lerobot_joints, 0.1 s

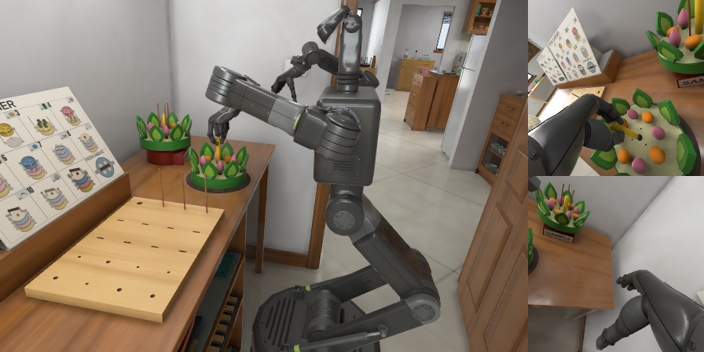R joints 79 109 -36 136 92 -89 52, 284 -413 273, 0 0 -100, 93 -37 0, 96, tips 15 -12 123, 21 106 124, 4 106 125, -13 107 122, -28 104 102. L joints 110 -8 -99 83 80 -108 132, 455 -77 155, 1 3 -100, -70 -71 -2, 7, tips 16 -36 124, 24 -58 125, 5 -59 126, -10 -43 56, -22 -42 51. Torso joints 250. Base. Camera 25 1026 536, 20 -89 -40, -97 -24 5
{"right_j1.pos": 78.7, "right_j2.pos": 108.8, "right_j3.pos": -36.3, "right_j4.pos": 136.4, "right_j5.pos": 92.4, "right_j6.pos": -89.5, "right_j7.pos": 52.1, "right_grip.pos": 100, "right_thumb_x.pos": 15.0, "right_thumb_y.pos": -12.1, "right_thumb_z.pos": 123.1, "right_index_x.pos": 21.1, "right_index_y.pos": 105.7, "right_index_z.pos": 124.2, "right_middle_x.pos": 4.0, "right_middle_y.pos": 106.3, "right_middle_z.pos": 125.3, "right_ring_x.pos": -12.5, "right_ring_y.pos": 106.7, "right_ring_z.pos": 121.6, "right_little_x.pos": -28.1, "right_little_y.pos": 104.4, "right_little_z.pos": 102.2, "left_j1.pos": 110.4, "left_j2.pos": -8.2, "left_j3.pos": -99.5, "left_j4.pos": 83.2, "left_j5.pos": 79.9, "left_j6.pos": -107.7, "left_j7.pos": 131.9, "left_grip.pos": 8, "left_thumb_x.pos": 15.5, "left_thumb_y.pos": -36.3, "left_thumb_z.pos": 124.4, "left_index_x.pos": 23.9, "left_index_y.pos": -58.5, "left_index_z.pos": 125.3, "left_middle_x.pos": 5.5, "left_middle_y.pos": -59.0, "left_middle_z.pos": 125.6, "left_ring_x.pos": -10.4, "left_ring_y.pos": -42.8, "left_ring_z.pos": 56.2, "left_little_x.pos": -22.0, "left_little_y.pos": -42.0, "left_little_z.pos": 51.2, "t1.pos": 249.8, "forward.pos": 0.0, "left.pos": 0.0, "turn_left.pos": 0.0}

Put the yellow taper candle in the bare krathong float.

{"right_j1.pos": 78.6, "right_j2.pos": 108.9, "right_j3.pos": -36.5, "right_j4.pos": 136.4, "right_j5.pos": 92.4, "right_j6.pos": -89.3, "right_j7.pos": 52.0, "right_grip.pos": 100, "right_thumb_x.pos": 14.9, "right_thumb_y.pos": -12.0, "right_thumb_z.pos": 123.1, "right_index_x.pos": 21.1, "right_index_y.pos": 105.6, "right_index_z.pos": 124.3, "right_middle_x.pos": 3.9, "right_middle_y.pos": 106.3, "right_middle_z.pos": 125.3, "right_ring_x.pos": -12.6, "right_ring_y.pos": 106.7, "right_ring_z.pos": 121.6, "right_little_x.pos": -28.2, "right_little_y.pos": 104.3, "right_little_z.pos": 102.2, "left_j1.pos": 109.8, "left_j2.pos": -8.2, "left_j3.pos": -99.9, "left_j4.pos": 83.5, "left_j5.pos": 79.3, "left_j6.pos": -107.2, "left_j7.pos": 132.3, "left_grip.pos": 0, "left_thumb_x.pos": 16.5, "left_thumb_y.pos": -46.2, "left_thumb_z.pos": 121.4, "left_index_x.pos": 22.7, "left_index_y.pos": -53.4, "left_index_z.pos": 124.2, "left_middle_x.pos": 5.5, "left_middle_y.pos": -53.1, "left_middle_z.pos": 123.6, "left_ring_x.pos": -10.7, "left_ring_y.pos": -42.5, "left_ring_z.pos": 55.8, "left_little_x.pos": -21.6, "left_little_y.pos": -42.0, "left_little_z.pos": 51.2, "t1.pos": 249.9, "forward.pos": 0.1, "left.pos": -0.1, "turn_left.pos": 0.0}
